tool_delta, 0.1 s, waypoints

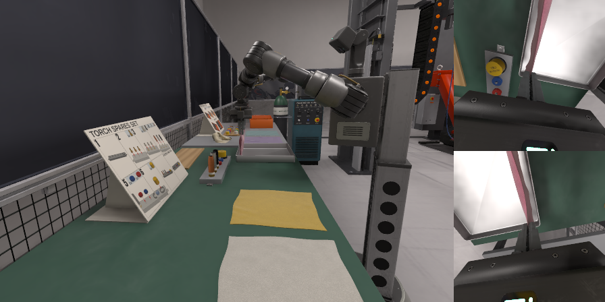R 94 201 1476, 0 100 0, -99 0 12, 2. L 71 199 1281, -1 100 0, 99 0 -12, 2. Base. Camera 349, -1 23 97, 100 3 0

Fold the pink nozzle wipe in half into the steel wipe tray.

R500499499500500500498 L500500499499500501498 B501500500
